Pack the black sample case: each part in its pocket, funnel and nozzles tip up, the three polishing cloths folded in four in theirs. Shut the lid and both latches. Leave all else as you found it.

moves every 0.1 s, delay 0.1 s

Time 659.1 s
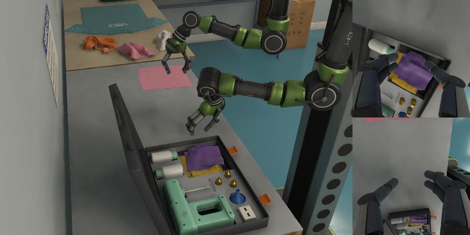C535 R498681606502600500598498521054t500464645i512535647m488535646e598638590 L520696514464593510584527547055t500537645i512465647m488465647e610638485

L498499511496523507500
L498499511496523507500
L499500510496524506500
L499500510496524506500
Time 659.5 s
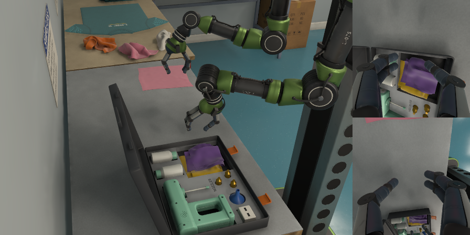C535 R498681606502600500598498521054t500464645i512535647m488535646e598638590 L519696518461591516591535523055t500537645i512465647m488465647e609638485

L499500510496524505500
L498499510496524505500
L498498510496524505500
L498498511496524505500
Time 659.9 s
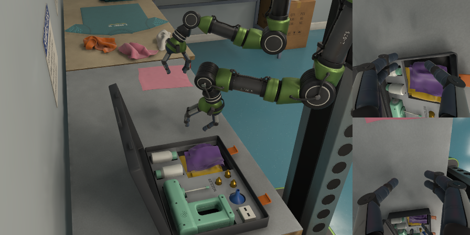C535 R498681606502600500598498521054t500464645i512535647m488535646e598638590 L518696522460589522591541496055t500537645i512465647m488465647e607637486

L498498511496524505500
L498498510495524505500
L499498509495523505500
L499498507497516504500
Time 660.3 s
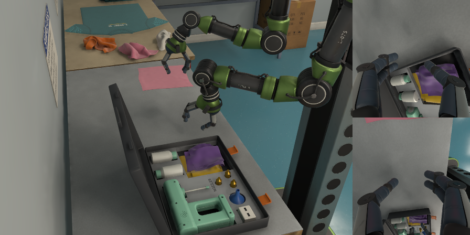C535 R498681606502600500598498521054t500464645i512535647m488535646e598638590 L517696525462588529584545471055t500537645i512465647m488465647e605637488

L500499504498509502500
hold
L501499500
hold
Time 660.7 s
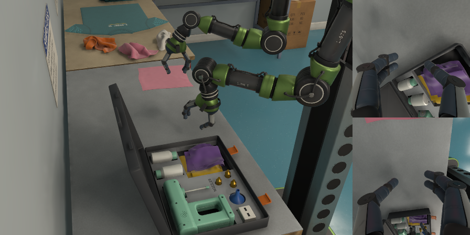C535 R498681606502600500598498521054t500464645i512535647m488535646e598638590 L517696527464588531578547458055t500537645i512465647m488465647e604637488

hold
L500498503499508501500
L499498506498515503500
L498497508496521504500
L498497509495523504500
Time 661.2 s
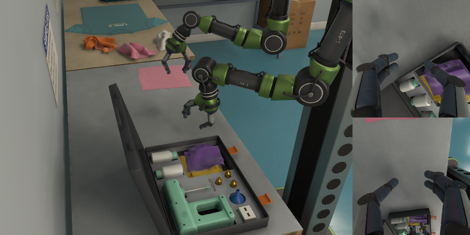C535 R498681606502600500598498521054t500464645i512535647m488535646e598638590 L516695528465588533574547452055t500537645i512465647m488465647e604637489

L498496510495524504500
L498496510495524503500
L498495510495524503500
L497495509495524503500
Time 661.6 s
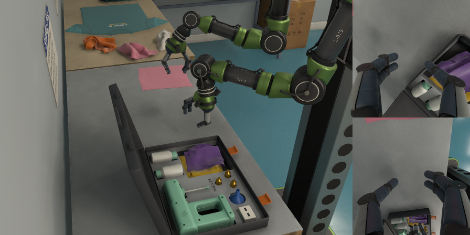C535 R498681606502600500598498521054t500464645i512535647m488535646e598638590 L515694531471588536557547432055t500537645i512465647m488465647e602636490

L498495509495524504500
L497495510495524504500
L497495510495524503500
L497494510495524503500
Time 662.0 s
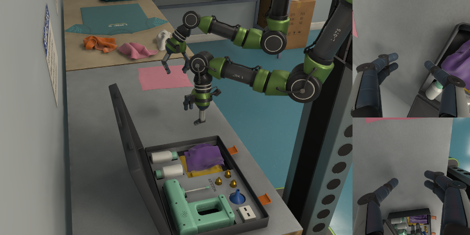C535 R498681606502600500598498521054t500464645i512535647m488535646e598638590 L514693534478590538535544417055t500537645i512465647m488465647e600635492

L498494510494524503500
L498494509494524503500
L497494509494524503500
L497494510494524503500
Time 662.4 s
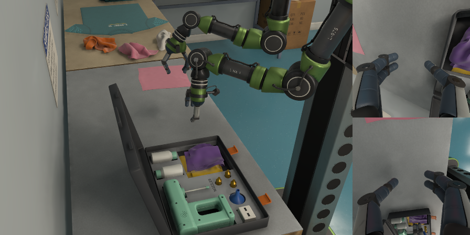C535 R498681606502600500598498521054t500464645i512535647m488535646e598638590 L513691538485591538511539409055t500537645i512465647m488465647e597635494

L498494510494524503500
L498494510494524503500
L498493510494524503500
L497493510494524503500
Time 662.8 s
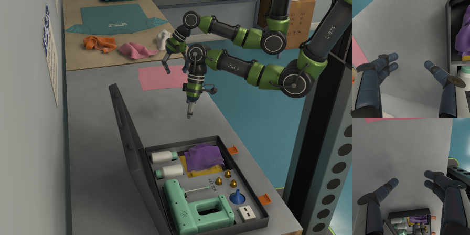C535 R498681606502600500598498521054t500464645i512535647m488535646e598638590 L512690541492594535485533407055t500537645i512465647m488465647e595634497

L497493509494524503500
L497493510494524503500
L498493510494524503500
L498493510494524503500
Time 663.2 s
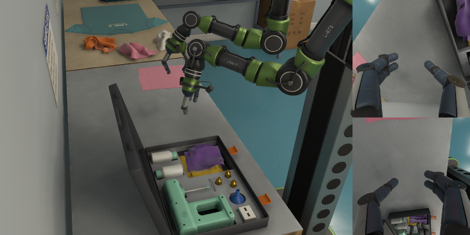C535 R498681606502600500598498521054t500464645i512535647m488535646e598638590 L511688544498596529459526412055t500537645i512465647m488465647e594633499

L498494510494524503500
L498494511494524503500
L497493510493524503500
L497493510493524503500
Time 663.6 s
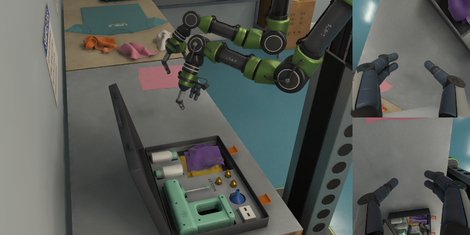C535 R498681606502600500598498521054t500464645i512535647m488535646e598638590 L510686548503597523437519425055t500537645i512465647m488465647e592632501

L497493511493524503500
L498493511493524503500
L498493511493523504500
L498493511493523504500
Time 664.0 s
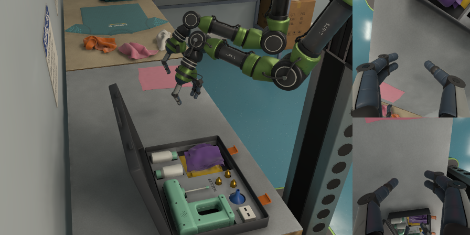C535 R498681606502600500598498521054t500464645i512535647m488535646e598638590 L509684551505599514418512443055t500537645i512465647m488465647e591631503

L498494511494522503500
L498494510494520503500
L499495508495518503500
L499496507496515502500
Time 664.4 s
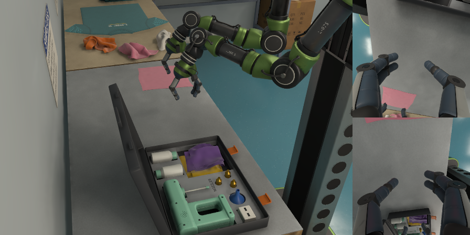C535 R498681606502600500598498521054t500464645i512535647m488535646e598638590 L508682554504600505407505464055t500537645i512465647m488465647e591631505

L500497504497511502500
L500498503498507501500
hold
hold
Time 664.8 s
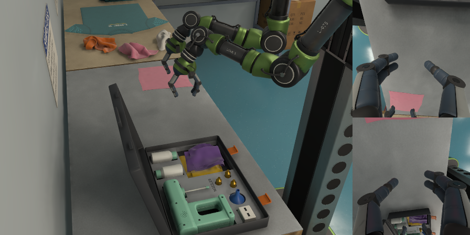C535 R498681606502600500598498521054t500464645i512535647m488535646e598638590 L507681556502600500403502478055t500537645i512465647m488465647e591630506

hold
hold
B500498500
B500493500
B500485500
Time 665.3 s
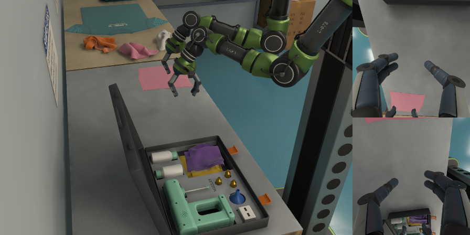C535 R498681606502600500598498521054t500464645i512535647m488535646e598638590 L507681557502600500402502479055t500537645i512465647m488465647e591630507

L501499501 B500476500
B500468500
B500461500
B500455500
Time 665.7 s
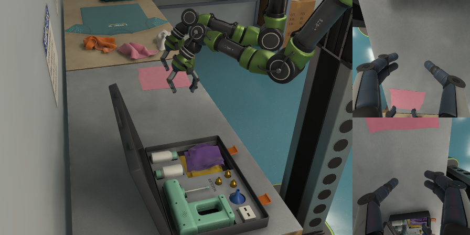C535 R496681615502600501598498521054t500464645i512535647m488535646e596638600 L505681565502600501402502479055t500537645i512465647m488465647e589630516

B500450500
B500447500
B500444500
B500441500
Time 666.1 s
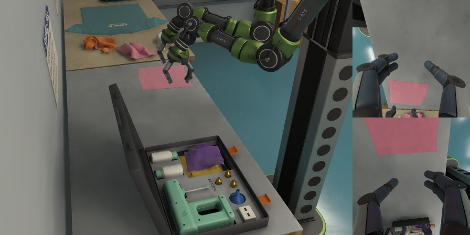C535 R492681637502600500598498521054t500464645i512535647m488535646e591638621 L500681587502600500402502479055t500537645i512465647m488465647e584630537

B500439500
B500440500
B500441500
B500444500
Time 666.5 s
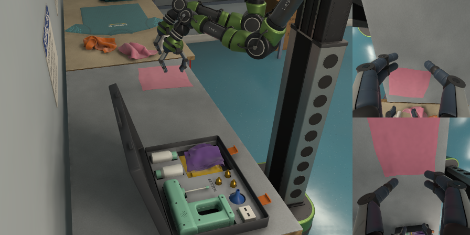C535 R486681663502600500598498521054t500464645i512535647m488535646e585638647 L494681613502600500402502479055t500537645i512465647m488465647e578630563

B500447500
B500452500
B500457500
B500463500
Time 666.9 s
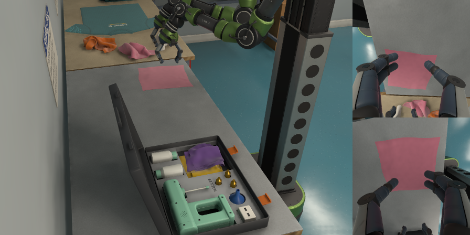C535 R480681686502600500598498521054t500464645i512535647m488535646e580638670 L489681636502600500402502479055t500537645i512465647m488465647e573630586

B500470500
B500478500
B500487500
B500494500
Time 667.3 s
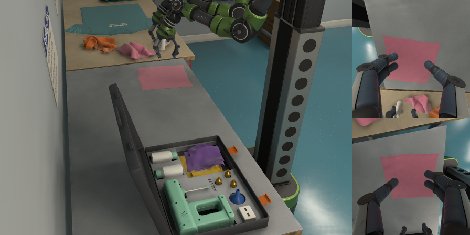C535 R477681700502600500598498521054t500464645i512535647m488535646e577638683 L486681650502600500402502479055t500537645i512465647m488465647e570630599

hold
hold
hold
hold
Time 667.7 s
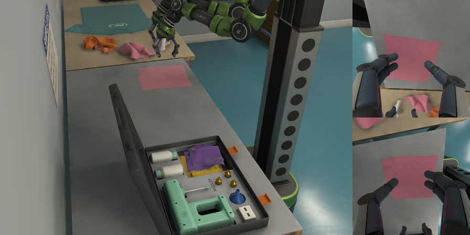C535 R477681700502600500598498521054t500464645i512535647m488535646e577638685 L486681650502600500402502479055t500537645i512465647m488465647e570630601

hold
hold
hold
hold
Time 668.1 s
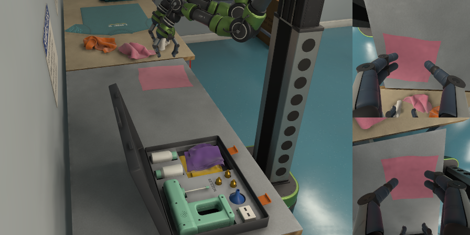C535 R477681701502600500598498521054t500464645i512535647m488535646e577638685 L486681651502600500402502479055t500537645i512465647m488465647e570630601

hold
R501502499e499503500 L501502499e499503501
R501509500e499509500 L501508500e499509501
R501517500e499517500 L501517500e499517501
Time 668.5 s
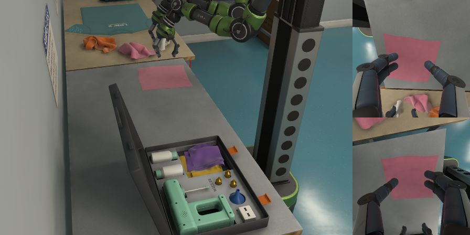C535 R477681701502600500598498521054t500464645i512535647m488535646e577639685 L486681651502600500402502479055t500537645i512465647m488465647e570630601

R501524500e499523500 L501525500e500523500
R501531499e500527500 L501532499e500526500
R501531499e500528500 L501531499e500528500
R502531499e500528500 L501531499e500528500
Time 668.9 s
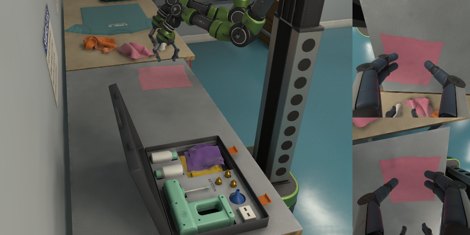C535 R477688701502600500598498521054t500464645i512535647m488535646e577645685 L486689651502600500402502479055t500537645i512465647m488465647e570637601

R501529499e500528500 L501528499e500528500
R501528499e500528500 L501528499e500528500
R501527499e499528500 L501527499e500528500
R501526500e499528500 L501526499e500528500
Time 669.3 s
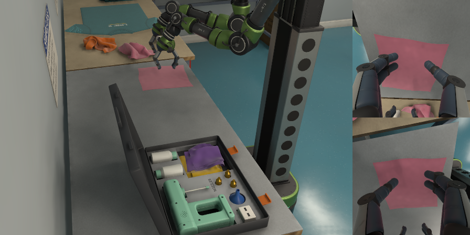C535 R477698701502600500598498521054t500464645i512535647m488535646e577654684 L486698651502600500402502479055t500537645i512465647m488465647e570646601

R501526500e499528500 L501526499e500528500
R501526500e499528500 L501527500e500528500
R501526499e499528500 L501527500e500528500
R501525499e499528500 L501525500e499528500
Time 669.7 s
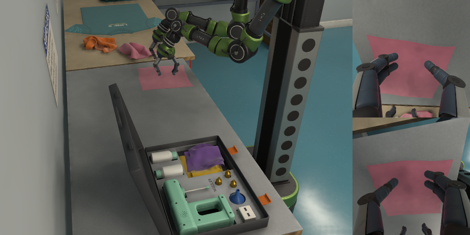C535 R477707701502600500598498521054t500464645i512535647m488535646e577663685 L486707651502600500402502479055t500537645i512465647m488465647e570655601

R501520499e499528500 L501520499e499528500
R501513499e499520500 L501513499e499520500
hold
hold
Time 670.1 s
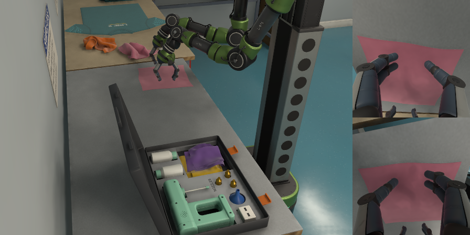C535 R477714701502600500598498521054t500464645i512535647m488535646e577671685 L486714651502600500402502479055t500537645i512465647m488465647e570663601

hold
hold
R501501500 L501501500
R501502499 L501502499
R501503499 L502503499
